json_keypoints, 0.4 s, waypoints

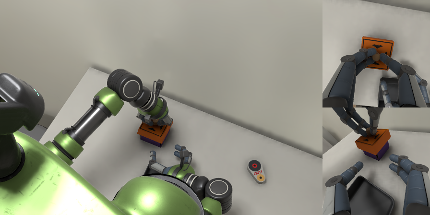R 508 -50 50, 62 65 -43, 64 -74 -20, 58, tips 0 -38 145, 12 37 147, -12 37 147. L 576 19 86, 24 4 -97, 8 -100 -2, 7, tips 0 15 145, 12 -8 146, -12 -10 146. Base. Camera -187 -345 1457, 50 23 -84, 44 -90 2
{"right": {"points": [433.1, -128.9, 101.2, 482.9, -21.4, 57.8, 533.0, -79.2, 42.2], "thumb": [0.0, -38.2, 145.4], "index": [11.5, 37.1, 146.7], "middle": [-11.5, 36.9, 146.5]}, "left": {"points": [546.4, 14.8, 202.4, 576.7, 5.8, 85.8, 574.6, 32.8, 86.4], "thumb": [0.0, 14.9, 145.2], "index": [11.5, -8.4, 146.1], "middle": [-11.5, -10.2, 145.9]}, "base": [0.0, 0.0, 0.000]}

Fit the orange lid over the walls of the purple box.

{"right": {"points": [430.6, -132.0, 102.2, 480.4, -24.4, 58.8, 530.5, -82.3, 43.2], "thumb": [0.0, -38.3, 145.3], "index": [11.5, 37.3, 146.2], "middle": [-11.5, 37.4, 146.3]}, "left": {"points": [547.0, 14.6, 200.8, 577.0, 9.1, 84.3, 575.5, 29.0, 84.7], "thumb": [0.0, 4.7, 141.0], "index": [11.5, 0.3, 142.3], "middle": [-11.5, -0.5, 141.9]}, "base": [-0.1, 0.1, 0.000]}
